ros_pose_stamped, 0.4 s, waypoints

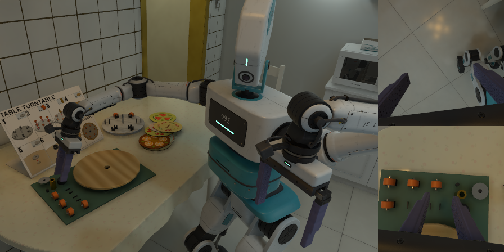R 648 -342 94, 33 7 -94, 21 -98 0, 44. L 270 385 342, 0 0 -100, 0 -100 0, 128. Base. Camera 711 696 820, -46 -76 -47, -87 50 5
right_pose: {position: {x: 0.6476, y: -0.3417, z: 0.0941}, orientation: {x: -0.980, y: -0.104, z: -0.171, w: 0.020}}
right_gripper: {position: 0.0439}
left_pose: {position: {x: 0.2700, y: 0.3849, z: 0.3422}, orientation: {x: 1.000, y: 0.000, z: 0.000, w: 0.000}}
left_gripper: {position: 0.1280}
base: {forward: 0.0000, left: 0.0000, turn_left: 0.000}

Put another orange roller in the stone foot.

right_pose: {position: {x: 0.6682, y: -0.3246, z: 0.0757}, orientation: {x: -0.975, y: -0.136, z: -0.174, w: 0.027}}
left_pose: {position: {x: 0.2699, y: 0.3848, z: 0.3422}, orientation: {x: 1.000, y: 0.000, z: 0.000, w: 0.001}}
base: {forward: -0.0002, left: 0.0002, turn_left: 0.000}
